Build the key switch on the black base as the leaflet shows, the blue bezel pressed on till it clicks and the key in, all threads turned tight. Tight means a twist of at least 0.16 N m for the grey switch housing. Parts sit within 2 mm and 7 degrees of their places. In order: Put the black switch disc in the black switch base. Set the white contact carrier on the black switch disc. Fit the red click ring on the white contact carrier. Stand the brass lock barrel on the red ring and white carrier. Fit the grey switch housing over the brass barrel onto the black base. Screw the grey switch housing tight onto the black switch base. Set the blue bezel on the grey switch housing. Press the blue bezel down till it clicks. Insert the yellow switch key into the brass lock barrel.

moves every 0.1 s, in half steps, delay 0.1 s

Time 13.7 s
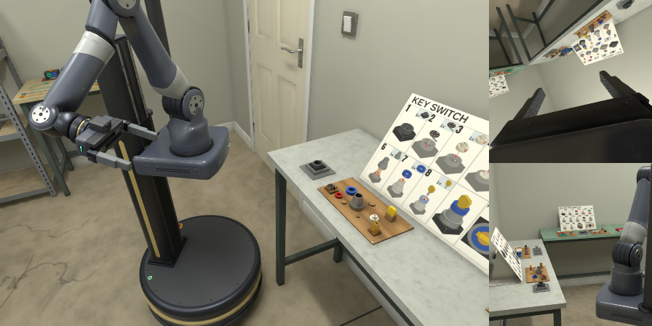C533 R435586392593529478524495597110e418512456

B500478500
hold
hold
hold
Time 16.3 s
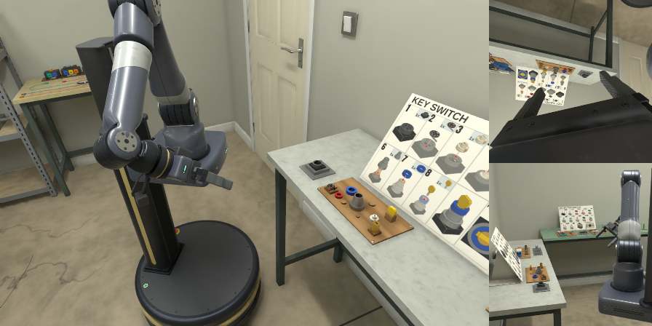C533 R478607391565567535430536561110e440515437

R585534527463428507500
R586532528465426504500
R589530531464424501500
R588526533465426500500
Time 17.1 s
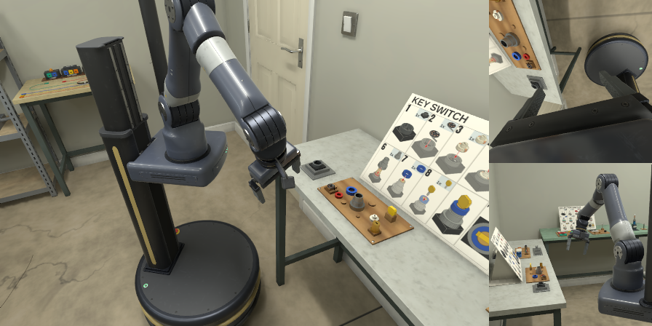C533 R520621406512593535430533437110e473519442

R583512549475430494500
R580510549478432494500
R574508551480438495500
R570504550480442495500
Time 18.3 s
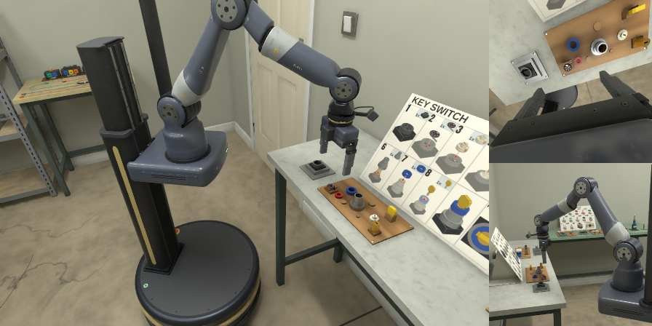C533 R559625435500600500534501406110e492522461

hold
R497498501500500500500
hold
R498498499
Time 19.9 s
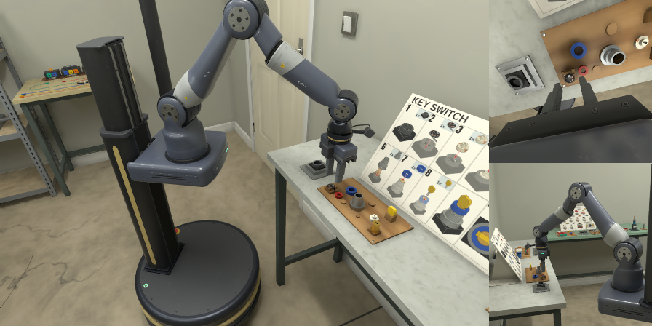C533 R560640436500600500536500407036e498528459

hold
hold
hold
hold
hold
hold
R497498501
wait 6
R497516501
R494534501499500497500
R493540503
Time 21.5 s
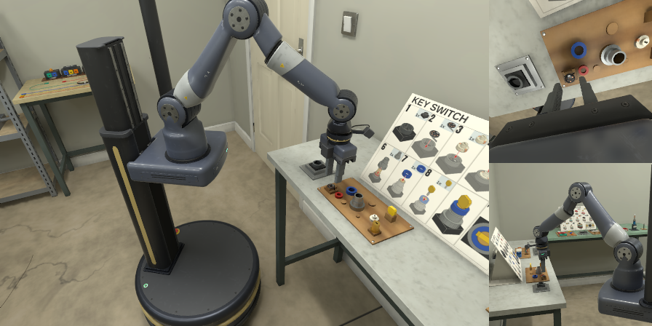C533 R560642436500600500536500407036e500529458

R494534501498502499500
R497520501
hold
hold
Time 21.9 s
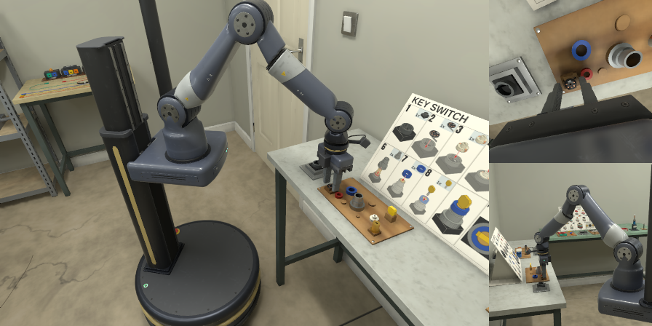C533 R559648436501600499535499406036e502531458

R497498501500500500480
hold
R498498499
hold
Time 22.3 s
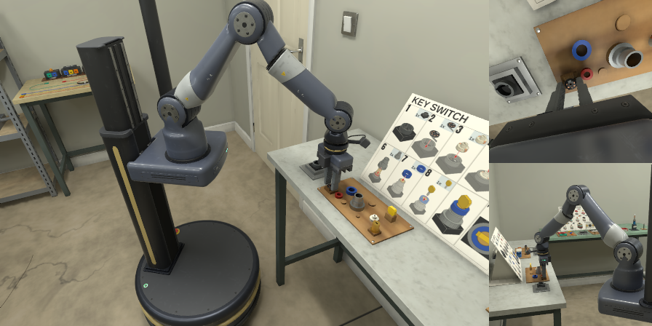C533 R559648436501600499535499406022e501531458

hold
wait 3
R497480501
R497464505
R495458527504500500500
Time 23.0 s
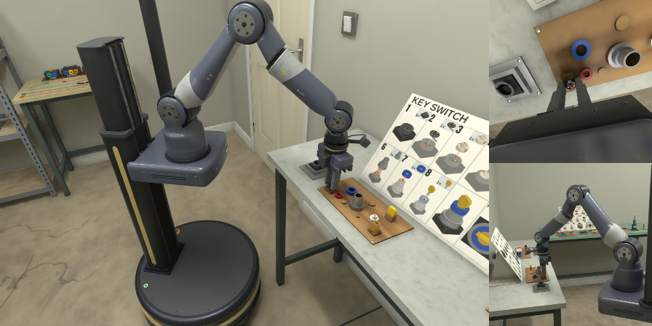C533 R559646436501600499535499406022e500529459

R492462554510498504500
R489472578513498506500
R486482590516498508500
R484492594517498506500
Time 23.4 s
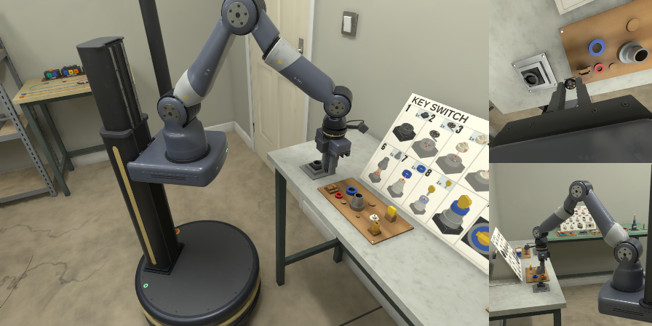C533 R557639449498600506536507407022e497525465

R486500588516498505500
R490510562511500505500
R494516532
R496512514
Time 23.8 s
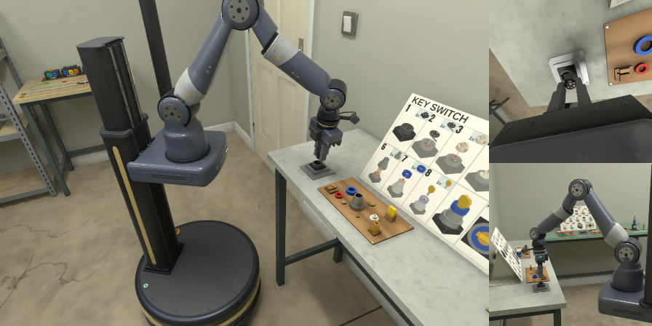C533 R555640466494599516536517408022e498525469

R498502503
hold
hold
hold
hold
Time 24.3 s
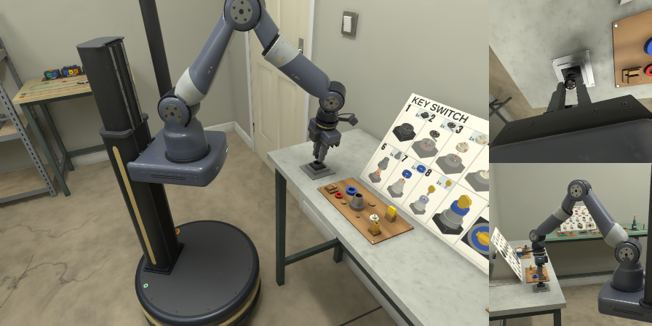C533 R555641467494598516536517408022e498525469

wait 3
R497504501
R497508501499500502500
R497508501
R498506499
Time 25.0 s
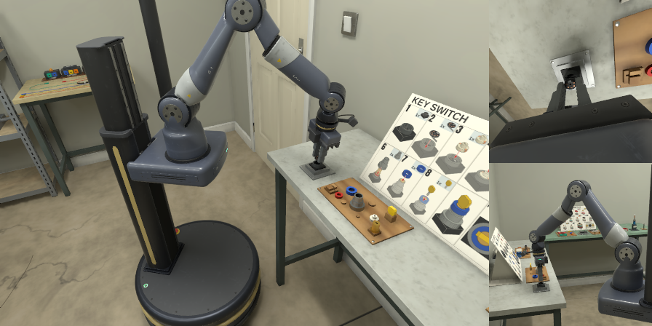C533 R555642467493599516536517408022e499526469

hold
R500500500
R501500498
hold
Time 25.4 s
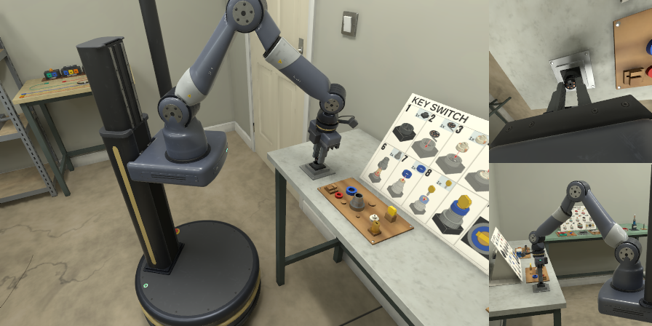C533 R555643467493599516536517408022e500526469

R498498496
R498498496
R499500497
R498504499497500498500
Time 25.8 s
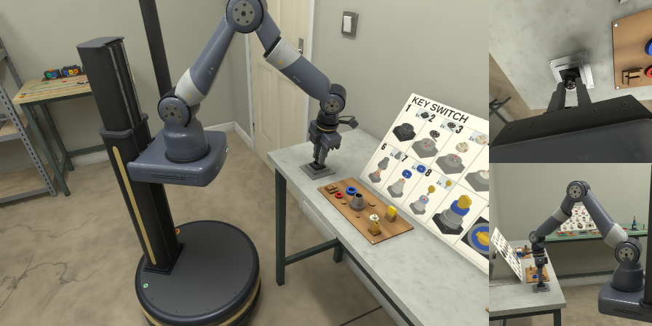C533 R555643466493598516536517408022e500527469

R497504501492500497500
R499502502489500495500
hold
hold
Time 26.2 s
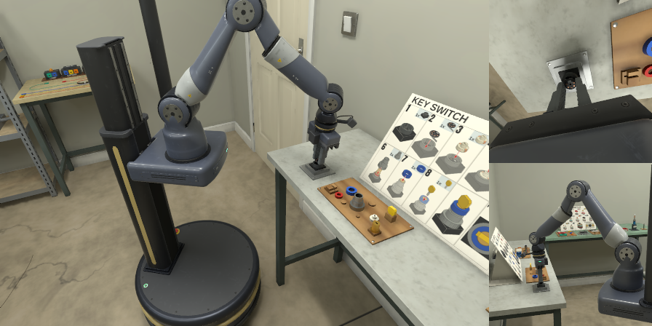C533 R555644466495599510536511408022e499526471

hold
hold
R497502501492500497500
R496504502484500495500
R496506502487500494500
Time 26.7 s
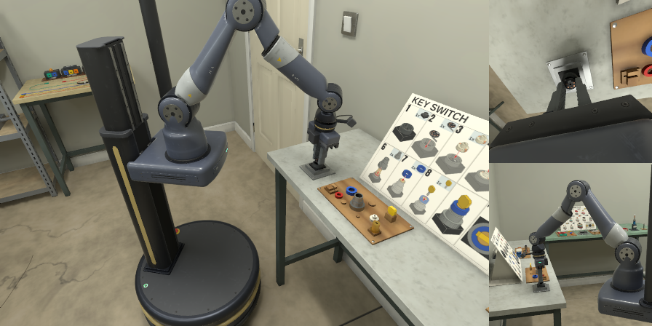C533 R555644466496600506536507407022e499525472

R497506501491500495500
R498504499495500497500
R498502499
R497502501
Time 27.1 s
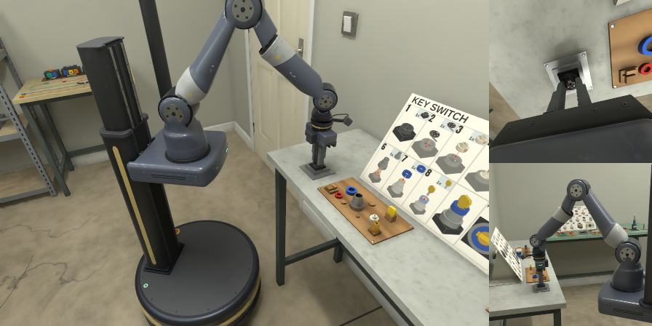C533 R555645467499600500537500407022e498525474

R500502500
hold
hold
hold
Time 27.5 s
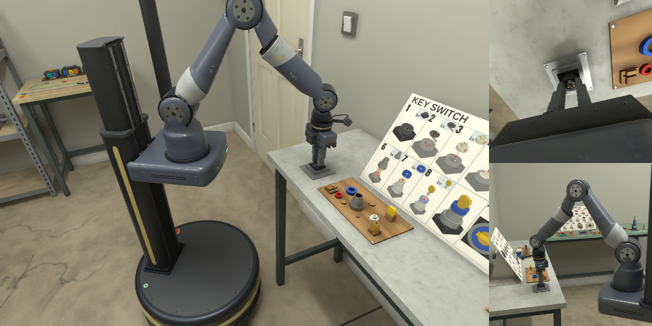C533 R555646467499600500537500407022e499525474

R497498501500500500510
R497498501500500500509
hold
R498500499
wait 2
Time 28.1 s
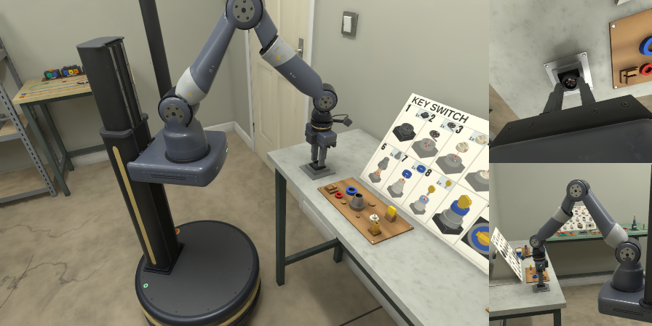C533 R555646467499600500537500407031e499525474

R498496499
R498488499500500500497
R501474494499506497500
R505460484500512496500
R516456456500522493500
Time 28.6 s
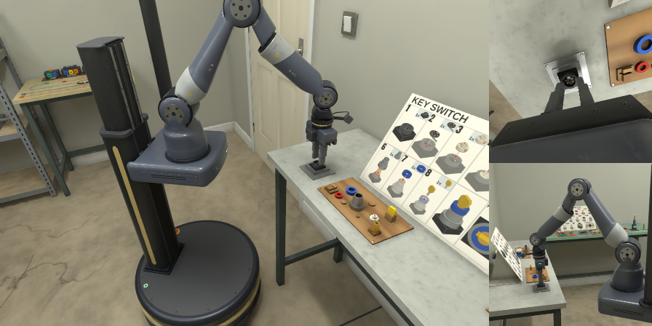C533 R555641465501600500533500405028e496523473

R527460425497532489500
R534476408497538486500
R537490403496542483500
R538498401497544482500
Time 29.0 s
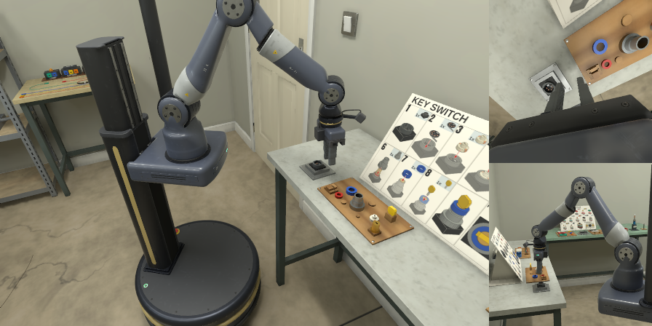C533 R563635447510599497505496400028e494523466

R540500398497546482500
R541500400497546482500
R539502399497548482500
R539502399496546483500
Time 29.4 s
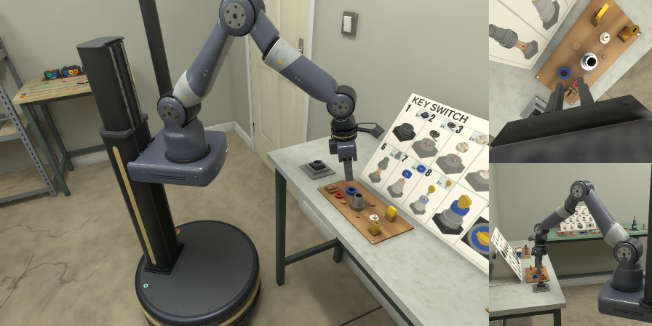C533 R572636424521597490469497405028e497528457

R537504403495542485500
R536516407495538485500
R531530420497532486500
R517536449498522492500
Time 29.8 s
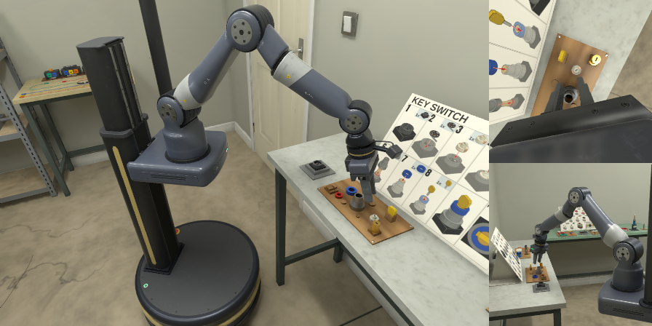C533 R580639404527594481443499418028e502536448

R508534476499512494500
R501518494
R498506499
hold
